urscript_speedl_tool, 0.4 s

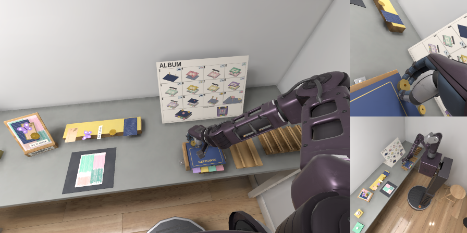R 75 643 334, -1 100 0, -61 -1 80, 17, tips 11 23 104, 19 53 105, 5 52 105, -8 34 49, -18 34 44. Base. Camera 1575, 0 81 59, 100 0 0

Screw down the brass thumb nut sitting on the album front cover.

speedl(in_tool([-0.002, -0.003, 0.000, 0.01, 0.00, 1.57]), a=5)
rq_move(247)
set_thumb([-0.007, -0.023, 0.007])
set_index([0.002, 0.007, 0.003])
set_middle([0.001, 0.006, 0.003])
set_ring([0.000, 0.000, 0.000])
set_little([0.000, 0.000, 0.000])
set_base([0.000, 0.000, 0.000])
